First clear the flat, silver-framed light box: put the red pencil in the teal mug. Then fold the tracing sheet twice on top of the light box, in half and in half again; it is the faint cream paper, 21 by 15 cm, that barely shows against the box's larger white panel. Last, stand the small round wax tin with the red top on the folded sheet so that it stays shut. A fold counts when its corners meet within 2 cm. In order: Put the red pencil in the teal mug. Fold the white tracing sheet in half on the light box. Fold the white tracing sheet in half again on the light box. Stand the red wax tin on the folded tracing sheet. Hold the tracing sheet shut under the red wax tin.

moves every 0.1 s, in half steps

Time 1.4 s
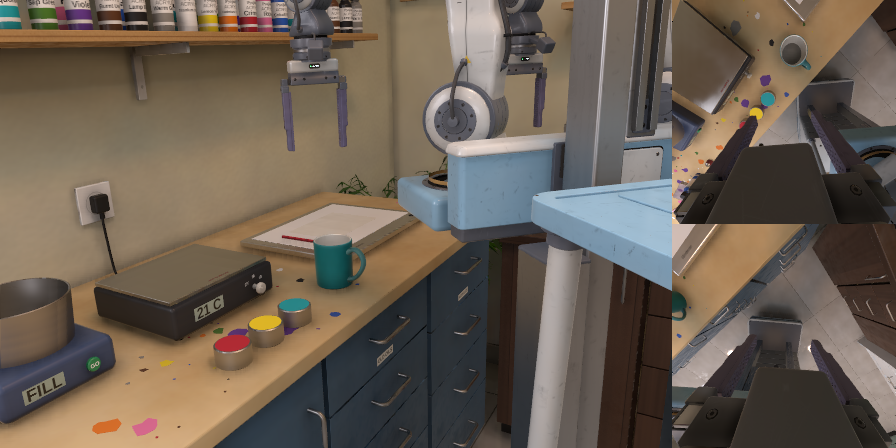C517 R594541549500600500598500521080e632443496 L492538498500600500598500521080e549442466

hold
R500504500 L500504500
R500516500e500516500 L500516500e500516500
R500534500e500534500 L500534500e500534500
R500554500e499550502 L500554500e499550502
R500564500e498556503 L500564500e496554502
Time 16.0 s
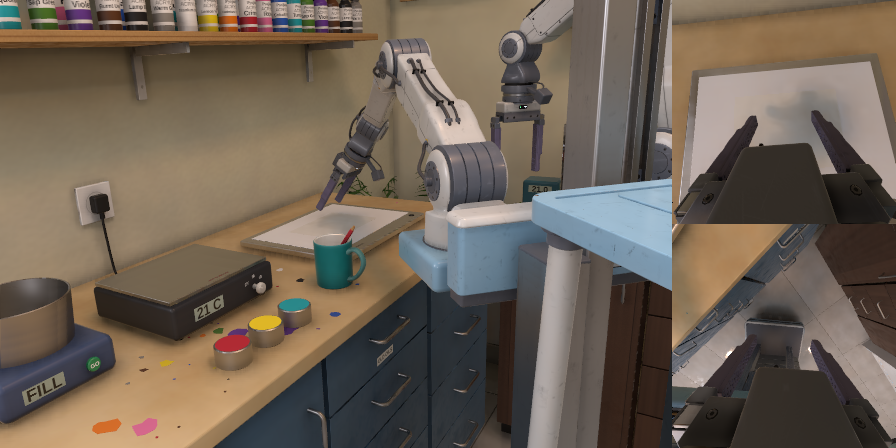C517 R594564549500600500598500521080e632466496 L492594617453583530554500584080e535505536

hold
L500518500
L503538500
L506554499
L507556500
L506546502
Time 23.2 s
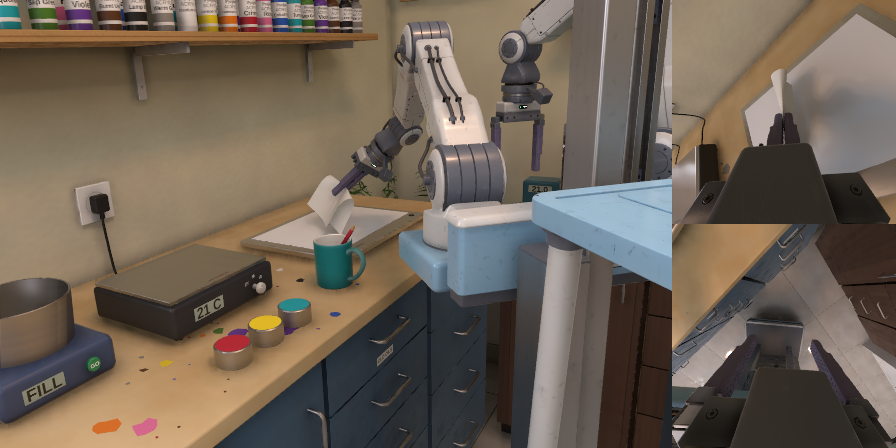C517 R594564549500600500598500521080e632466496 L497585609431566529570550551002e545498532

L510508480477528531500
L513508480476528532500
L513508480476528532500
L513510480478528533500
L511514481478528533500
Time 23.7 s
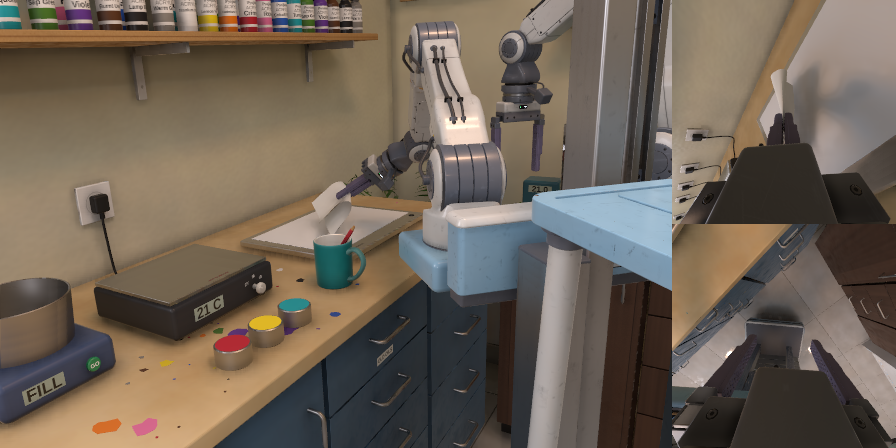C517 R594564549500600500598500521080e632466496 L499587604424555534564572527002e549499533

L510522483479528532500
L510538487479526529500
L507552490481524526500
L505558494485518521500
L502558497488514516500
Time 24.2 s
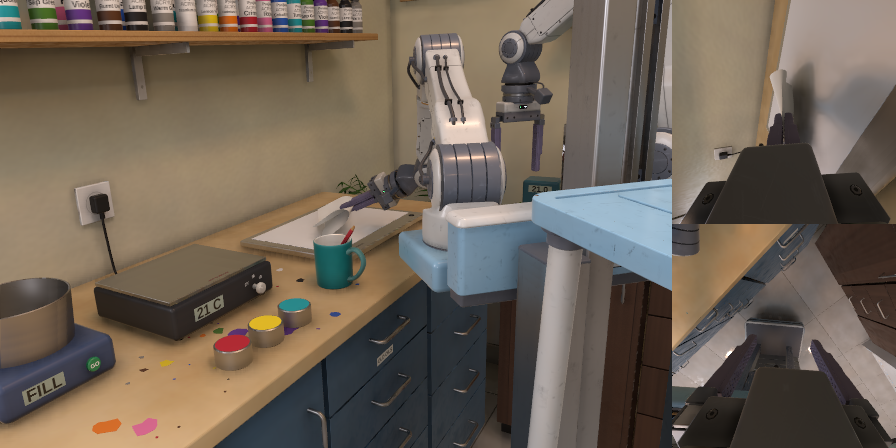C517 R594564549500600500598500521080e632466496 L501594601420543542549587504002e551505537

L501540498
hold
hold
hold
L500500500500500500537
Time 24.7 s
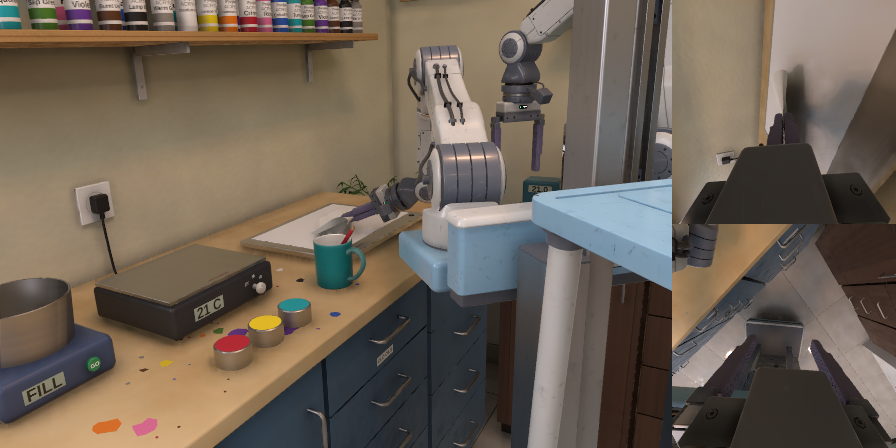C517 R594564549500600500598500521080e632466496 L501600601420541544545590498002e551509539

hold
hold
hold
L499500502500500497500
L496502502494500488500
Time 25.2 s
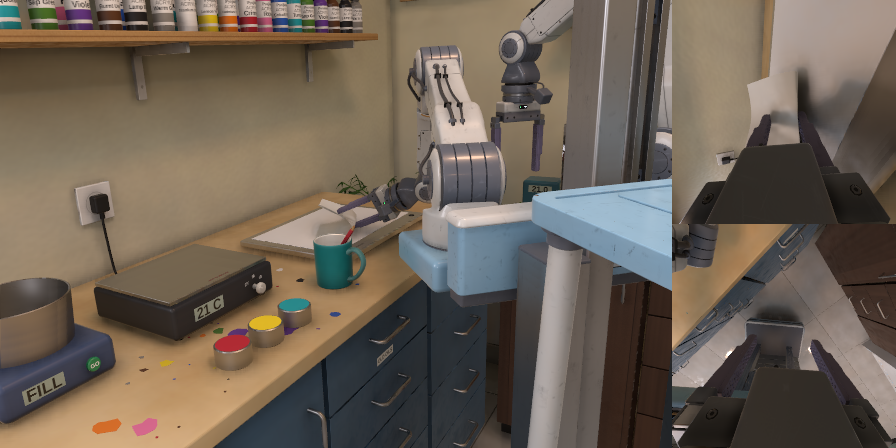C517 R594564549500600500598500521080e632466496 L501601601420541544545589498039e551509539

L493502502487500478500
L492502504483500470500
L493504502479500465500
L496502502479502462500
L499500502479502462500
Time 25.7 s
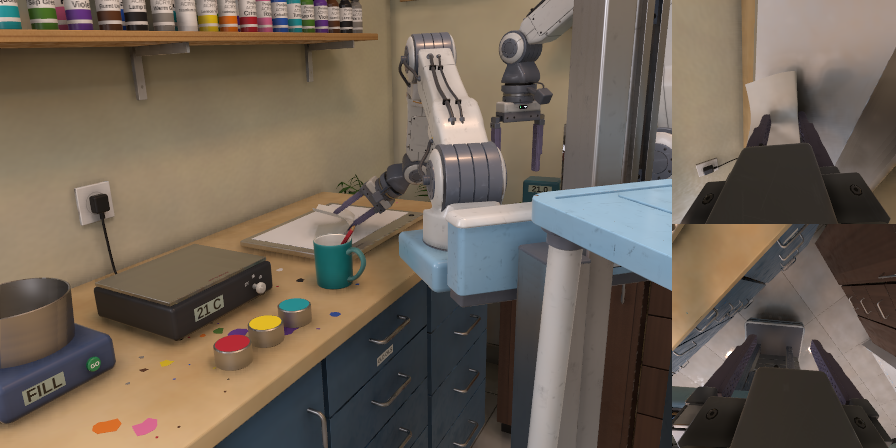C517 R594564549500600500598500521080e632466496 L500601602430561538562578488039e546502535

L502496501477504463500
L504494501476504465500
L504492501477506468500
L507492500480506470500
L507494500485506479500
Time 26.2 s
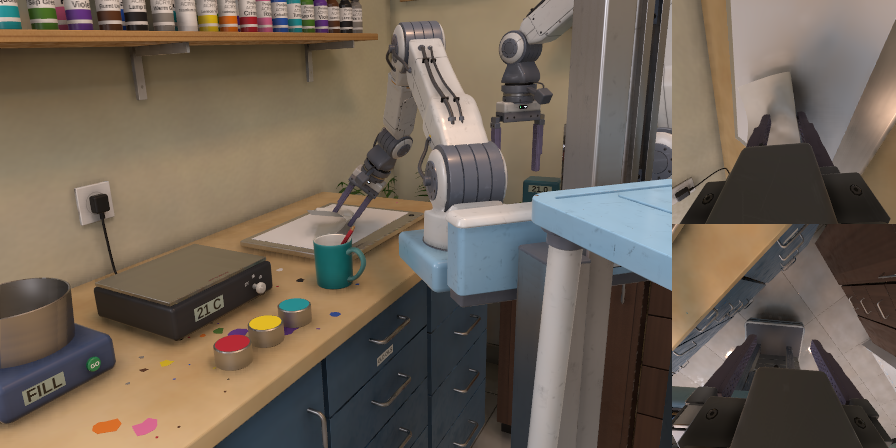C517 R594564549500600500598500521080e632466496 L500600602449581528578557475039e540498531

L506496499
hold
hold
hold
L500488500493512500540
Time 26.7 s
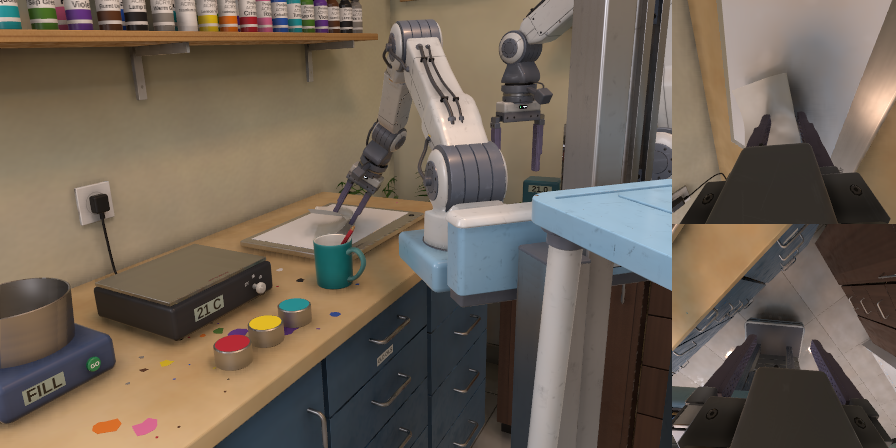C517 R594564549500600500598500521080e632466496 L501600602454585525580552472039e539497531

L500476500487524500540
L499468502481536499540
L500468500481540499500
L499472502478540499500
L499476502478540499500
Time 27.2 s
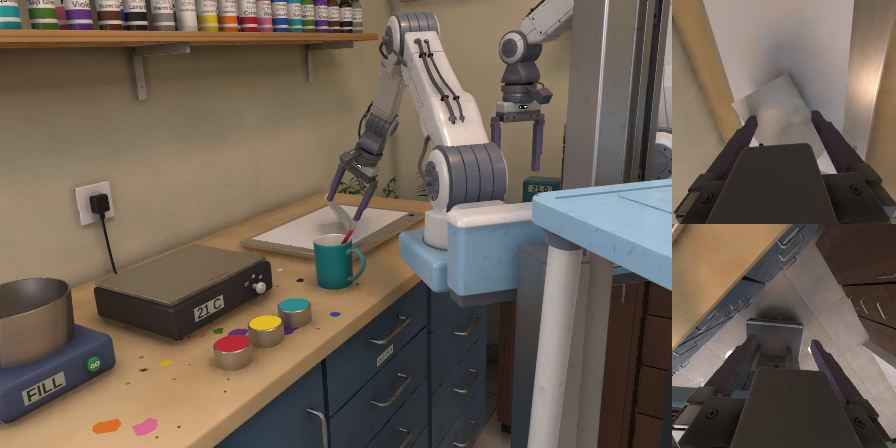C517 R594564549500600500598500521080e632466496 L501594602460588525572547449080e537494528

L499482502478542499500
L498486503478542499500
L497492500478542499500
L496494502478540499500
L497496500478540499500
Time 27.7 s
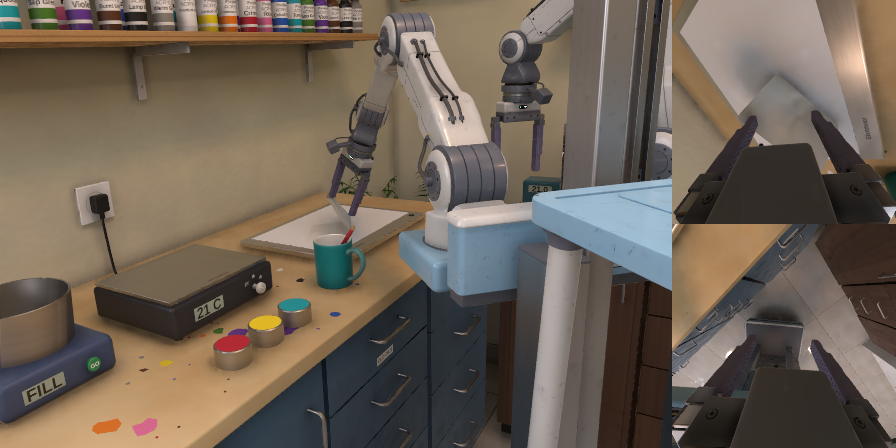C517 R594564549500600500598500521080e632466496 L500591602468592521551536422080e535494528

L496494502480540500500
L496494502478542499500
L496494499478542499500
L497494500478542499500
L497494500478540499500
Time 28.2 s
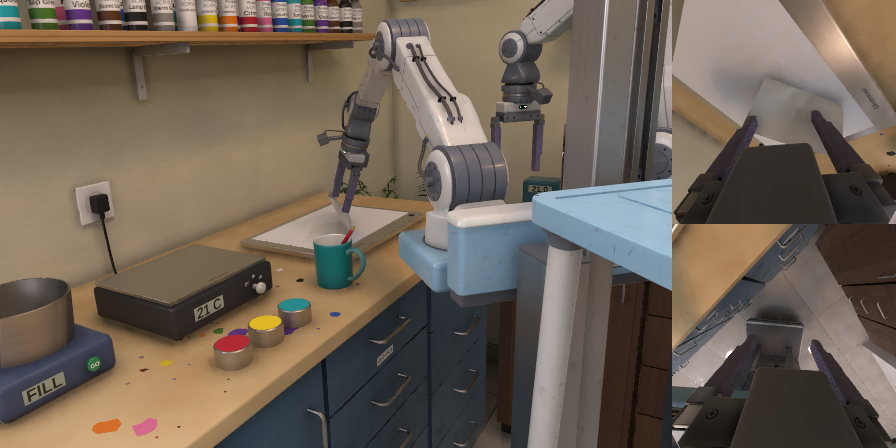C517 R594564549500600500598500521080e632466496 L500590602474595515525522406080e533497529

L496494502480540497500
L494494501478540499500
L496494499480540500500
L496492499480540500500
L496494499481538499500
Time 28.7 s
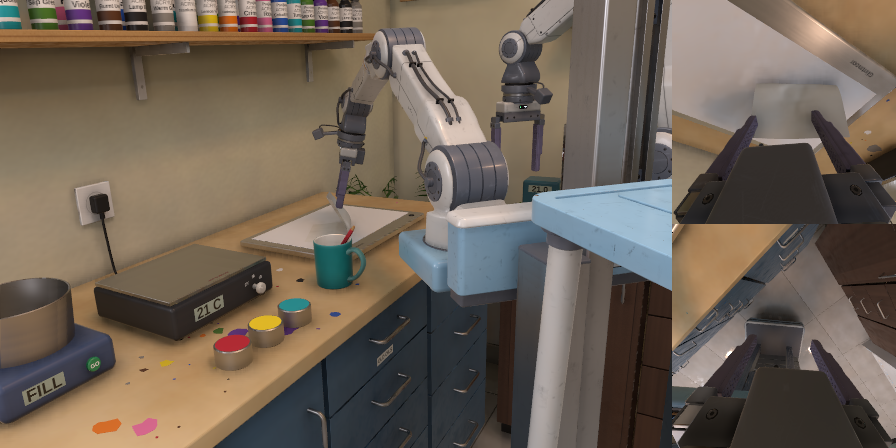C517 R594564549500600500598500521080e632466496 L499589603478597508499508400080e531500531

L496494499481534499500
L497496500488524499500
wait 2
L500500500
L500500500500500500500
hold
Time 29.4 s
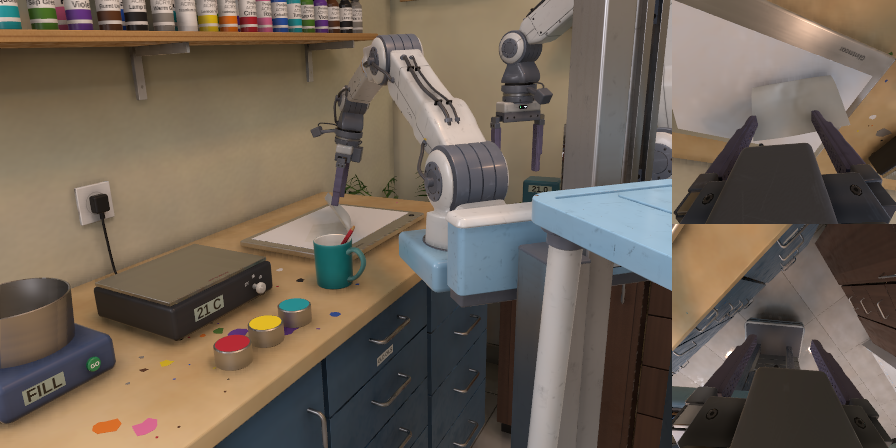C517 R594564549500600500598500521080e632466496 L498588603480598504483500401080e530503533

L502510501500496500500
L505528506500488500500
L506550509500484500500
L501564508500484500500
L495568506
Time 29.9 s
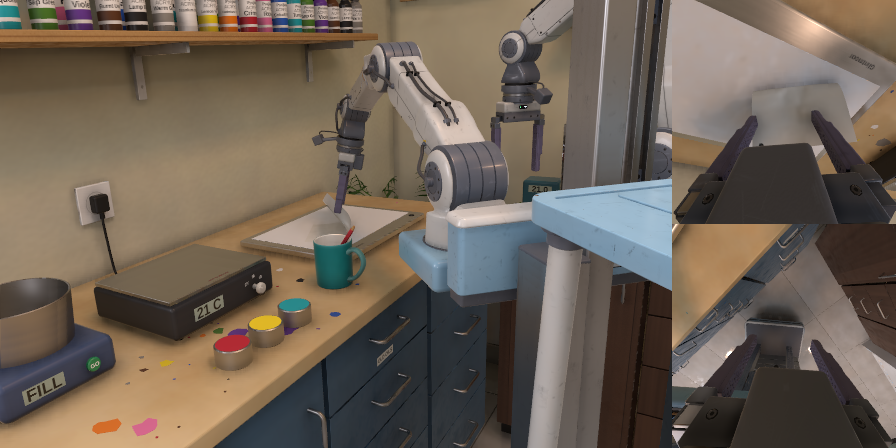C517 R594564549500600500598500521080e632466496 L499593604480598502489500401080e530507536

L490566503
L492556501
L493544500
L497532500
L498526499
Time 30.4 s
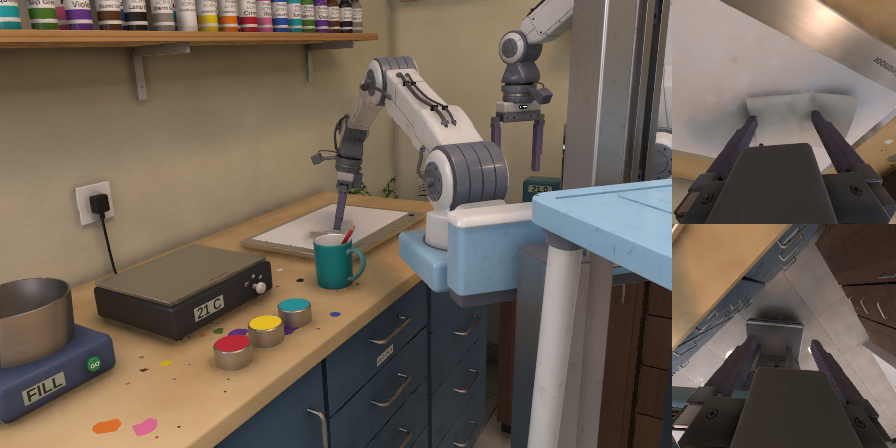C517 R594564549500600500598500521080e632466496 L497606604479598502492500400080e529514539

L500518500
L500510500
hold
hold
L503486500
L506462499
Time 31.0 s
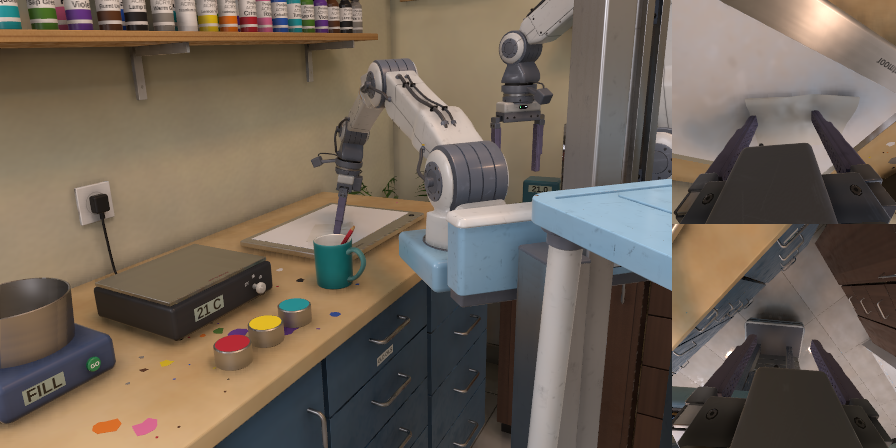C517 R594564549500600500598500521080e632466496 L497607604479598501492500400080e529514539

L508434499
L508418496
L505430479500502500500
L501452461500506500500
L495494459500508500500
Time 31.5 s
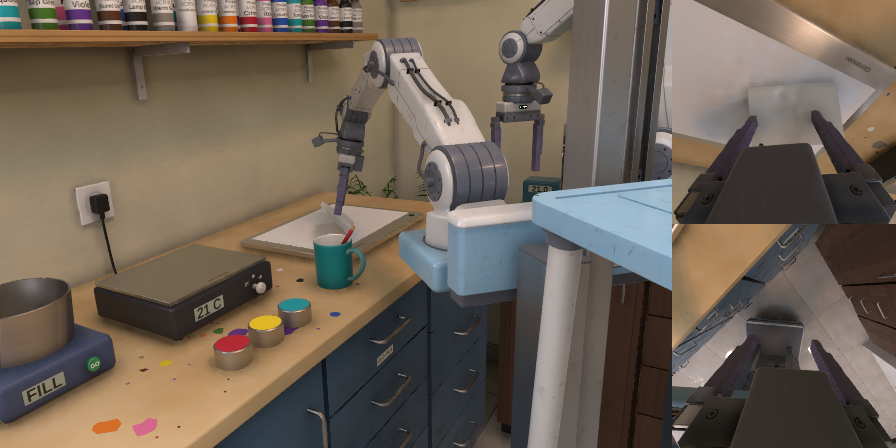C517 R594564549500600500598500521080e632466496 L499594600479598503490501400080e530505534

L491532468
L489560484
L490568493
L492556497
L496544499
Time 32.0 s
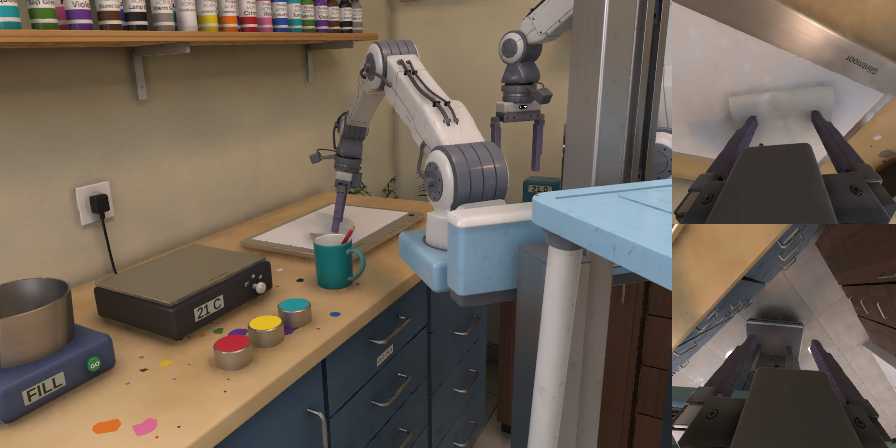C517 R594564549500600500598500521080e632466496 L497605597480598503488500401080e529506534

L497530500
L500524500
L500516500
hold
hold
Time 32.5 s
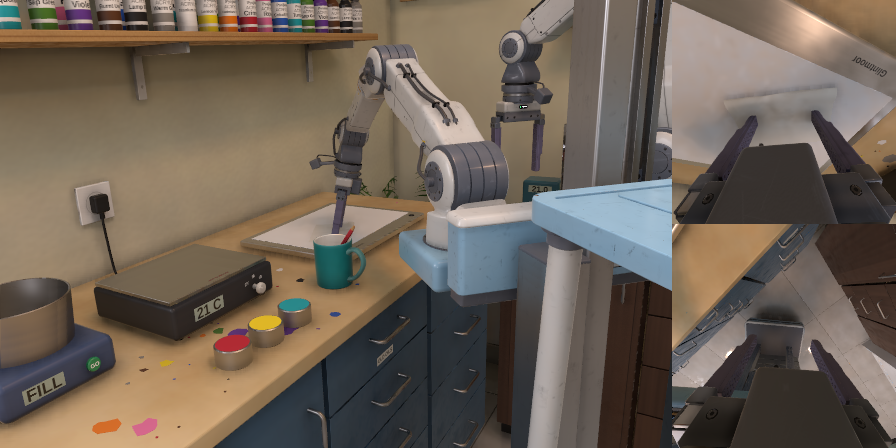C517 R594564549500600500598500521080e632466496 L496607597479598503488500401080e528508535

L500510500500500500492
hold
L501510498500500500492
hold
L501510498500500500492
